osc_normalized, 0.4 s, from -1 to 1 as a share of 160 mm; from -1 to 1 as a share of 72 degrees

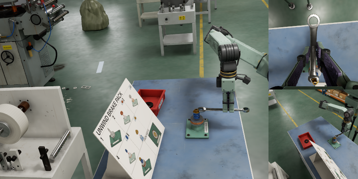R 464 210 118, 0 0 -100, 0 100 0, 17. Base. Camera 453 1423 830, 29 -85 -44, -96 -26 -13

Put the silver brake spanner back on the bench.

[0.006, -0.068, 0.112, 0.005, -0.015, 0.001, 1.00, 0.000, -0.002, -0.001]
